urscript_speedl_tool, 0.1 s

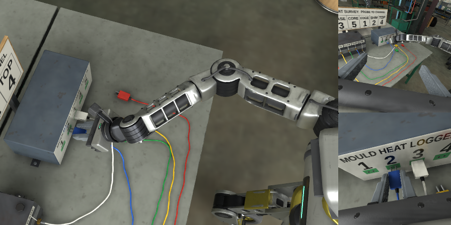R -141 1049 397, -74 65 18, 23 0 97, 24. L 178 735 -93, -45 33 83, 88 -1 48, 110. Camera 1108, 10 91 41, 99 -11 0

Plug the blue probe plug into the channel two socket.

speedl(in_tool([0.015, 0.001, 0.017, 0.00, 0.00, 0.00]), a=5) # right
rq_move(255) # right
speedl(in_tool([0.000, 0.000, 0.000, 0.00, 0.00, 0.00]), a=5) # left
rq_move(0) # left
